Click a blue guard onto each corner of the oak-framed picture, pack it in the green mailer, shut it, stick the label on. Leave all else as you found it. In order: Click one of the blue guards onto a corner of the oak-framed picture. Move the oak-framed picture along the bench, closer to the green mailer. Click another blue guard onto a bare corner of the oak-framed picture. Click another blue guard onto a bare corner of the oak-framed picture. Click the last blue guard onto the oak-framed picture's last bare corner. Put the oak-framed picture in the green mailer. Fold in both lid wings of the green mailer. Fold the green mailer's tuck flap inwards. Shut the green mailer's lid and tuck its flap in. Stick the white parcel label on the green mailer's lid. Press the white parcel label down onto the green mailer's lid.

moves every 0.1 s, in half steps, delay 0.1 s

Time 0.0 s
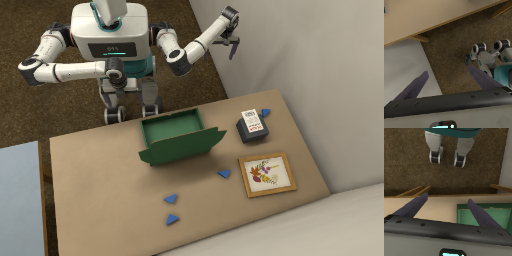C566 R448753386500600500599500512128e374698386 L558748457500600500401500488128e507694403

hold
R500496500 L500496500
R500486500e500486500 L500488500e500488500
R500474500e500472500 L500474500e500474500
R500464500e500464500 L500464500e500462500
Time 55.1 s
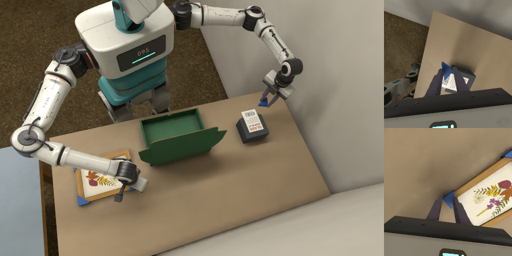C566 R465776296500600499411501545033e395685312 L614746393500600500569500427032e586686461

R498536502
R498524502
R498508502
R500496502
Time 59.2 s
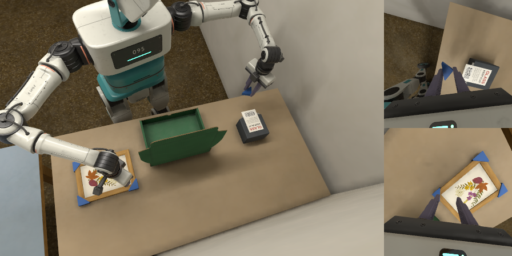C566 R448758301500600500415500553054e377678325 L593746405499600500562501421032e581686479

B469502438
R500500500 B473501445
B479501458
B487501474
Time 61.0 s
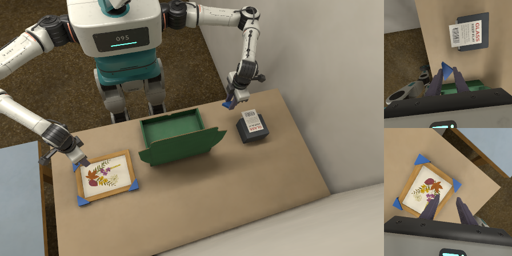C566 R410758321500600500430500571054e347678360 L567746388500600500523500403032e580687462

L395500487500580500500
L397500487502582502500
L399502485502582502500e494498435
L403504482500582502500e488496431
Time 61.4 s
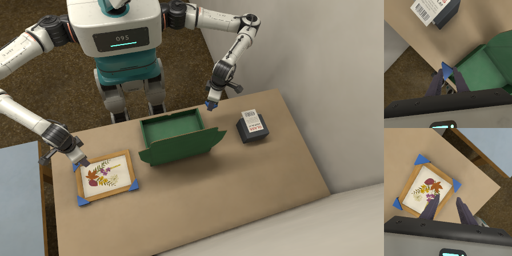C566 R410758321500600500430500571054e347678360 L544746385501600501464501407032e580687452

L409504476500582502500
L412504472500580502500
L414506470500580502500
L418506469500582500500
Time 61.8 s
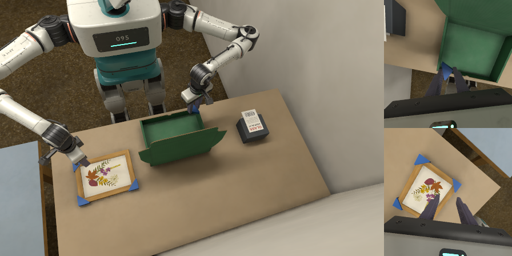C566 R410758321500600500430500571054e347678360 L524747379500600500416500446032e576687435

L420508467500582500500
L420508463500582502500e457502425
L422508461498582502500e454496431
L424510459498582502500
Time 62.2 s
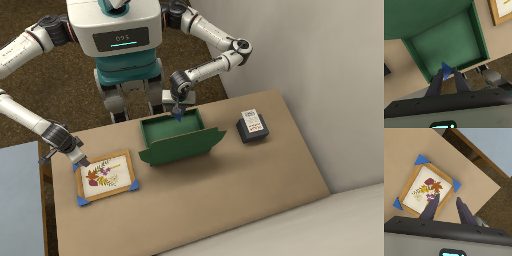C566 R410758321500600500430500571054e347678360 L506748372500600501400500506032e568689417

L425512457498582502500
L423510455500582500500
L423510455500582500500
L423512453498582502500
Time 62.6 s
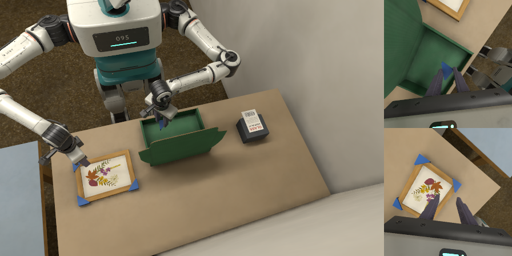C566 R410758321500600500430500571054e347678360 L489751362501600501423500564032e555689402

L421514451498582502500
L419516449498582500500e419500453
L417516447498582500500e416498459
L413518444498582502500e412500464
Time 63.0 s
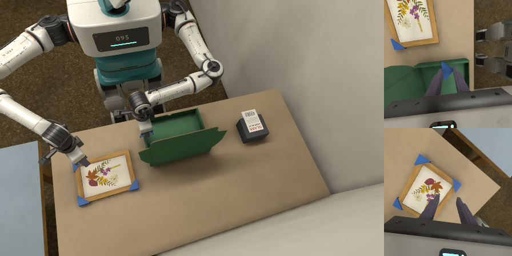C566 R410758321500600500430500571054e347678360 L471754351501600501475499597032e538690390

L413524444498580502500
L419526447498576502500
L444534464498560502500
L475536482498540502500
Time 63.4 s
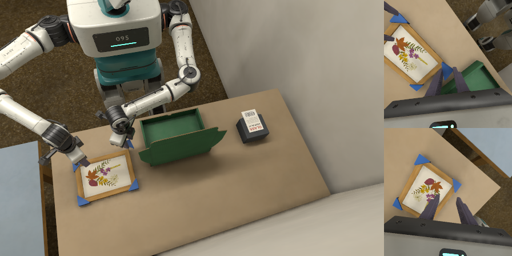C566 R410758321500600500430500571054e347678360 L453760340500600501533499594032e516692383

L495524492498520502500
L500512498498506500500
hold
L502502500
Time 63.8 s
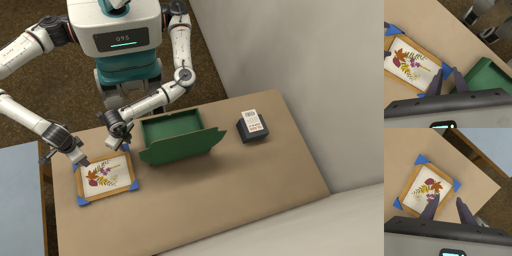C566 R410758321500600500430500571054e347678360 L452764339500600500545500589032e512694383

hold
hold
hold
L502522500
L504542498
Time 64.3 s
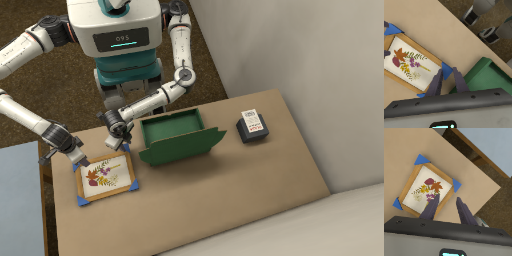C566 R410758321500600500430500571054e347678360 L452764339500600500545500589032e512694383

L504544496
L500534496
L496524494
L497516490
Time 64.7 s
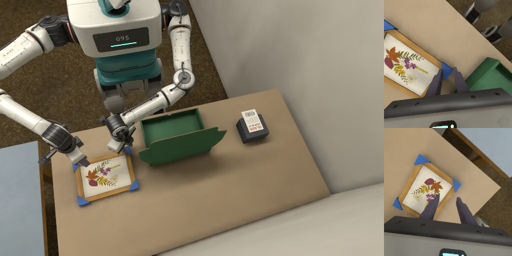C566 R410758321500600500430500571054e347678360 L452773338500600500545500589032e511699384

L496518494
L498524498
L498530500
L498540500
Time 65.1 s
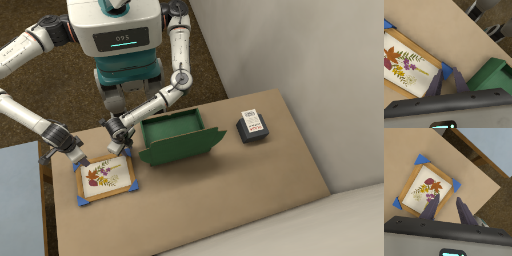C566 R410758321500600499430501571054e347678360 L452775337500600499545500589032e509701384

L498542500
L498538500
L498524500e502504500
L498508500
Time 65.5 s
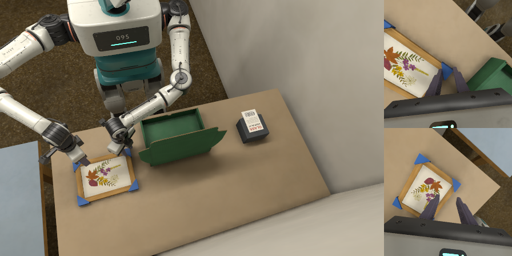C566 R410758321500600499430501571054e347678360 L452776337501600499545500589033e509701384

L498496498
L498486498
L498484500
hold
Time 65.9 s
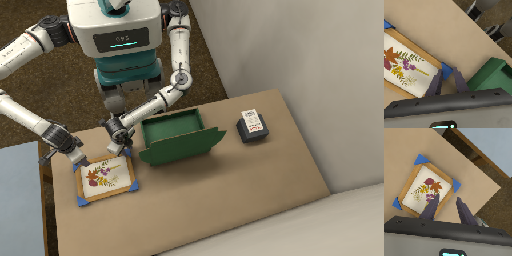C566 R410758320500600500430500571054e347678360 L452775337501600501545499589033e509699383

hold
hold
L500506498
L500512498
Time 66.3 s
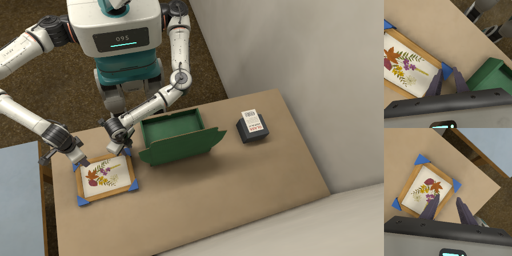C566 R410758321500600500430500571054e347678360 L452774337501600501545499589032e509699383

L500510500
hold
hold
R500500500500500500486 L500500500500500500522
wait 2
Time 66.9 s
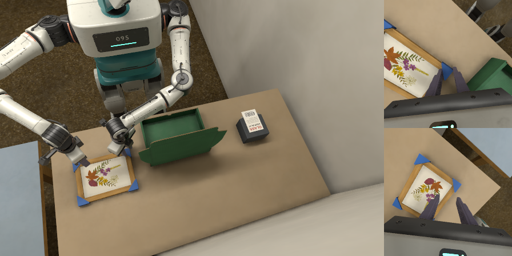C566 R410758321500600500430500571054e347678360 L452776337500600500545500589032e510700384

hold
hold
hold
R502500500500496500500 L500498500
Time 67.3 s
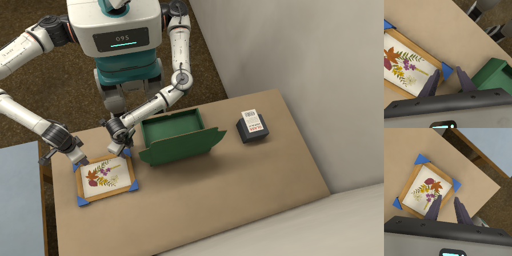C566 R410758321500600500430500571040e347678360 L452776337500600500545500589054e510700384

R506500502500482500500 L500476500
R512500505500464500500 L502450502
R517500509500444500500 L513436517
R521500509500430500500 L526434536
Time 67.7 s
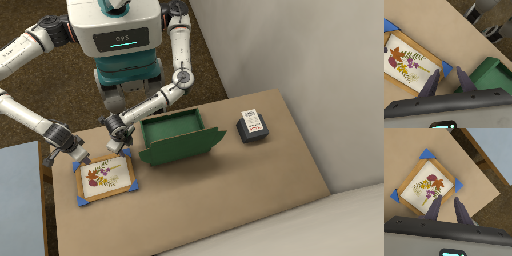C566 R412758321500600500417500556040e347678359 L452769337500600500545500589054e511697383

R521498509500424500500 L542444557e571466511
R519498509500422500500 L553458574e585474519
R517500509500422500500 L563466582
R517500509500422500500 L567468580
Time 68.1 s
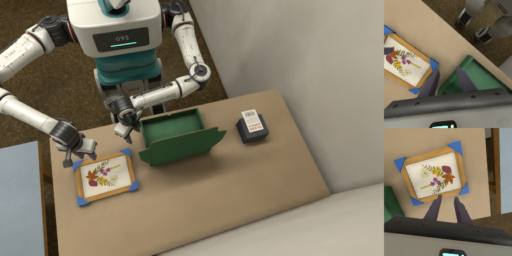C566 R416758323500600500400500501040e350679358 L462757351500600499545501589054e526691386

R517500509500422500500e510498495 L575476575
R518500507500422500500e510496495 L582482567
R518500507500422500500e514498493 L590490560
R518504507500422500500e510502495 L595494554
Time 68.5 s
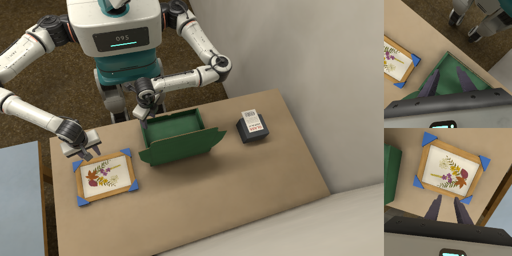C566 R420758325500600500417500445040e352679357 L479752366499600499545502589054e546689395

R518506507500422500500e510504495 L597498550
R518506507500422500500e510504495 L599502544
R514510507500422500500e510506495 L601506543
R510516505500422500500e506508496 L602506539
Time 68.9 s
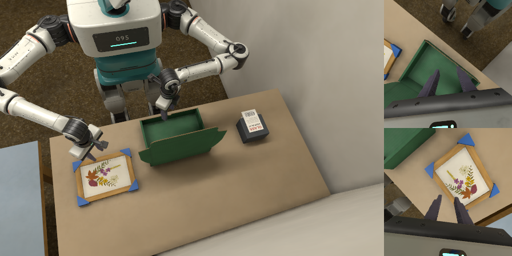C566 R424759327500600500462500407040e355679355 L500751377499600499545501589054e564689412

R506522502500422500500e506510496 L602508537
R502524500500426500500e502510498 L602510535
R500518500500442500500 L602510533
R500512500500458500500 L602510531
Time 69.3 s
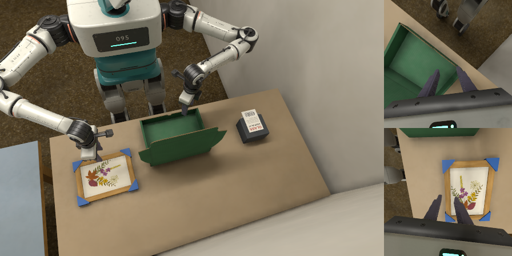C566 R425764327500600500518500402040e356681354 L523753385499600500545501589054e576689434

R500508500500478500500 L604510531
L604510531
L602510529
R500500500500500500500 L602512529
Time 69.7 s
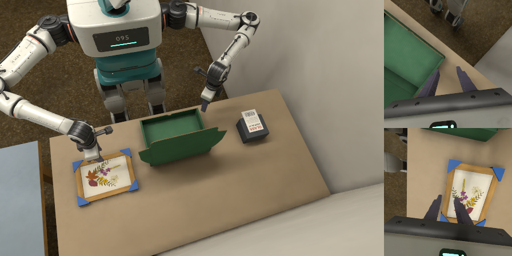C566 R425765327500600500531500405040e357682354 L546755392499600500545501589054e580689456

L602512531
L596508528
L577504523
L555502516
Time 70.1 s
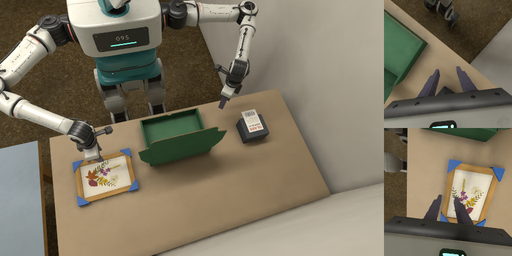C566 R425765327500600500532500405040e357682354 L567758398499600500545501589054e580688471

L530502508
hold
L500502500
L500504500
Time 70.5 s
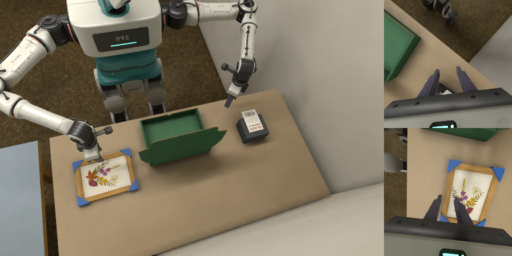C566 R425765327500600500531500405040e357682354 L573758400499600500545500589054e579687474

hold
hold
L498500500
hold
hold
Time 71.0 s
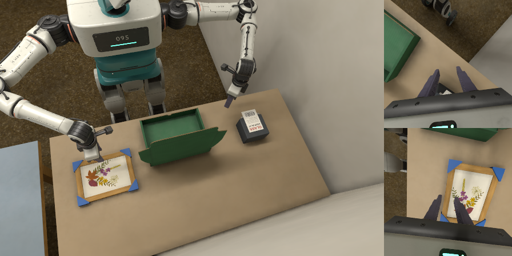C566 R425765327500600500531500405040e357682354 L573758400500600500545500589054e579687474

hold
R498522502
R498542502
R498548502500502500500
